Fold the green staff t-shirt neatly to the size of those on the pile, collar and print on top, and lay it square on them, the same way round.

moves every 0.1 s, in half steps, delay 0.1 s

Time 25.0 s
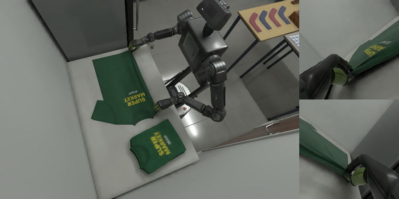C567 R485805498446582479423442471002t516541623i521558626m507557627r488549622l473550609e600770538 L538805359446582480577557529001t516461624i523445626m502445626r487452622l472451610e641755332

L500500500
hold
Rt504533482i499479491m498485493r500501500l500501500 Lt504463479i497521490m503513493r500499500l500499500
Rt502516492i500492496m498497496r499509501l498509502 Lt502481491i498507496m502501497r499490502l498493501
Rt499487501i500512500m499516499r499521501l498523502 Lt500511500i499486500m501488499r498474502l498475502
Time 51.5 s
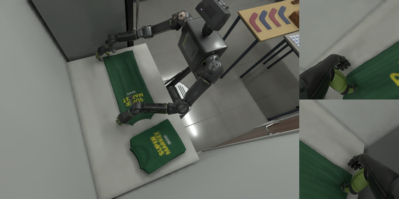C567 R425806475499600500406499465061t515509624i521585625m504584625r488584622l472587610e521752504 L477806336499600500594501535061t515491624i521415625m504416625r487416621l472414609e576749343

R498496498 L498498498
R498496498 L496494498498500502500
R496494496500500504500 L494494499498500504500
R494492497499500506500 L492492497499500506500
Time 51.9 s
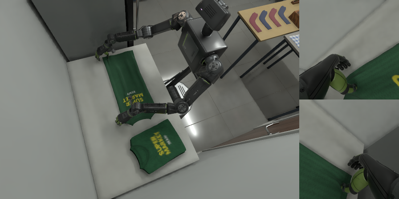C567 R423805475497600499406497465060t515509624i521584626m504584625r488585622l473587610e520752503 L475806335497600499594503535059t515491624i521416625m504416625r487415621l472414609e576748344

R492490497497500506500 L492490497497500506500
R492490497497500508500 L492490497497500506500
R493490495497500508500 L490490497497500508500
R493488495497500506500 L491490495497500508500
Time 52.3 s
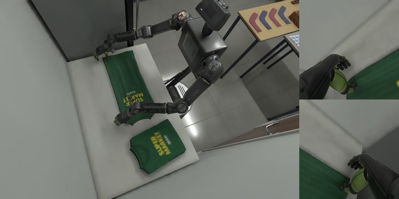C567 R421804474492600497407491465060t515509624i521584626m504584625r488585622l473587610e520752503 L472804334492600497593508535059t515491624i521416625m504416625r487415621l472414609e575748344

R498480496499500506500 L496482498499500506500
R504470496 L500472500
R510462495498500504500 L502464502498500504500
R511456493 L504458504e505486485
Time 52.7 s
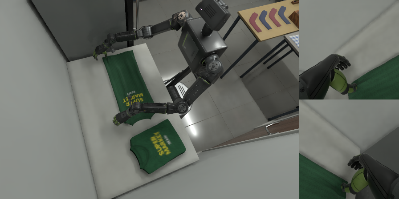C567 R420799473489599496407488465060t515509624i521584626m504584625r488585622l473587610e522753505 L471800334489599496593511535059t515491624i521416625m504416625r487415621l472414609e576748343

R517454490 L509456509
R523456486 L514454515
R533460485 L520458522
R540458482 L525458530
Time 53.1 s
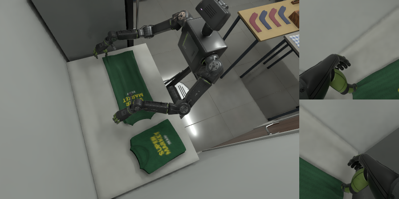C567 R424790470488599496407487465060t515510624i521584626m504584625r488585622l473587610e524755508 L473791336488599495593513535059t515491624i521416625m504416625r487415621l472414609e579746339

R544460479500500498500 L527460531502500498500
R542460478502500496500 L528460533502500496500
R540462480502500496500 L525460532
R538464482 L523462528502500498500
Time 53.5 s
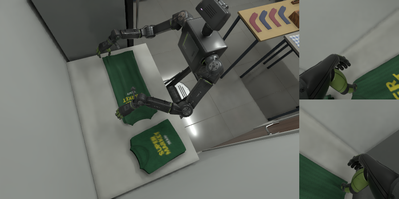C567 R433782466489599496407489465060t515510624i521584626m504584625r488585622l473587610e526758510 L478782344489599496593511535059t515491624i521416625m504416625r487415621l472414609e581745336

R536468482500500496500 L521466526502500496500
R533470485 L521468524
R527472487 L518472522
R523478490502500498500 L516478516
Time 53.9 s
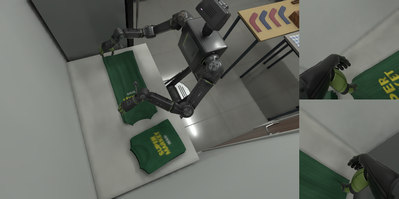C567 R441775462491600496407490465060t515510624i521584626m504584625r488585622l473587610e527758511 L483775350491600496593510535059t515491624i521416625m504416625r487415621l472414609e582744335

R516486494 L509488509502500498500
hold
hold
R500498500 L502498500
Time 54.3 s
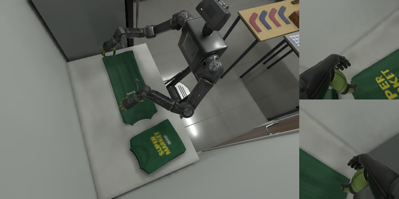C567 R443773461492600497407491465060t515509624i521584626m504584625r488585622l473587610e527758511 L484774351492600497593508535059t515491624i521416625m504416625r487415621l472414609e582744335

B500500501
B500495508
B500486522
B500477538
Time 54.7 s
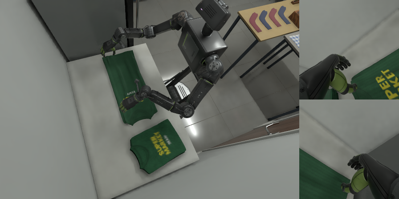C567 R442773459492600497407491464060t515509624i521584626m504584625r488585622l473587610e524758510 L485774350492600497593508537059t515491624i521416625m504416625r487415621l472414609e584744337

B500469550
B500463560
B500459566
B501458568
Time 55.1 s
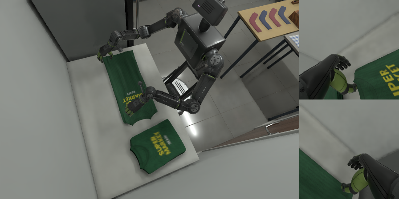C567 R437773445493600495414491449060t515509624i521584626m504584625r488585622l473587610e508758508 L497773344493600496585508552059t515491624i521416625m504416625r487415621l472414609e598744348

B501459568
B501463562
B500467553
B500474542
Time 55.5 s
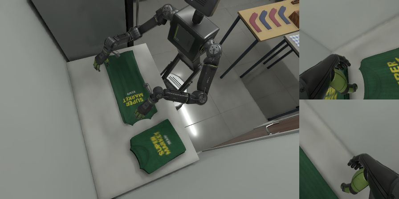C567 R433774426494600494426491433060t515510624i521584626m504584625r488585622l473587610e492758502 L512773339494600494573508567059t515491624i521416625m504416625r487415621l472414609e610744362

B500484527
B500493512
hold
hold
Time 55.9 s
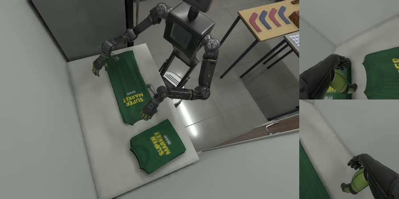C567 R433773419494600494431491428060t515510624i521584626m504584625r488585622l473587610e488758500 L518773338494600494569508572059t515491624i521416625m504416625r487415621l472414609e613744366

hold
hold
hold
hold
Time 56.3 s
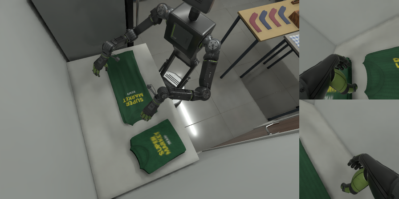C567 R433773419494600494431491428060t515509624i521584626m504584625r488585622l473587610e488758500 L518773338494600494569508572059t515491624i521416625m504416625r487415621l472414609e613744366

hold
hold
hold
Le501482490
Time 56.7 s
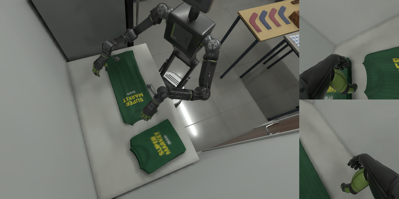C567 R433773419494600494431491428060t515509624i521584626m504584625r488585622l473587610e488758500 L518773338494600494569508572059t515491624i521416625m504416625r487415621l472414609e613744366

Le506460479
Le507450475
Le506450477
Le504452481
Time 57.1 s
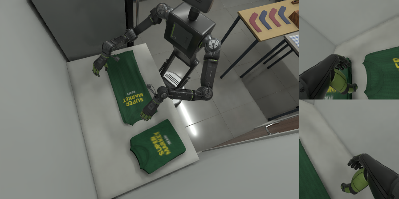C567 R433773419494600494431491428060t515509624i521584626m504584625r488585622l473587610e488758500 L518774338494600494569508572059t515491624i521416625m504416625r487415621l472414609e615734361

Le502450484
L502498502e501450486
Le495446486
Le495450490
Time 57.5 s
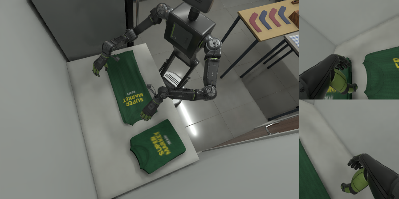C567 R433773419494600494431491428060t515509624i521584626m504584625r488585622l473587610e488758500 L518774338494600494569509572059t515491624i521416625m504416625r487415621l472414609e615723358

Le493450493
Le491452495
Rt500499501i500501500r500501500 L504498500t500501500i500499500m500499500r500499500l500499500e488450497
R504500500500498500500t500495501i500505500m500505501r500505500l500503499 L503498508500498500500t500505500i500495500m500495500r500495500l500495499e488462499
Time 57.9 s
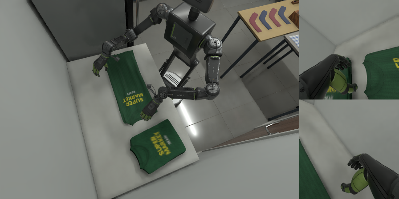C567 R433773419494600494431491428060t515509624i521584626m504584625r488585622l473587610e488758500 L518774338494600494569509572060t515491624i521416625m504416625r487415621l472413609e614712356

R506504499500494500500t500495500m500505500 L500500520500494502500e490490501
R510506499500490500500 L499504530502490502500e486504503
R510504497500488498500 L498502536502488502500
R512506495500486498500 L498502538502488502500
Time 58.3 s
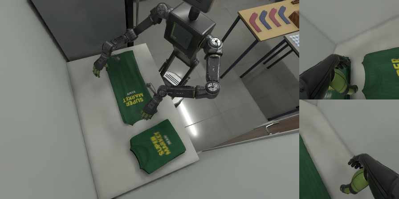C567 R434775418495600494435492424070t515504624i521589626m504589625r488589622l473590609e488758501 L518774342493600494564509576069t515495624i521411625m504411625r487411621l472409608e612710357

R512508497500486500500 L498504540502488502500
R512508497500484500500 L498504542502486502500
R512508495500484498500 L499504546500484502500
R514510495500482498500 L499506548502484502500
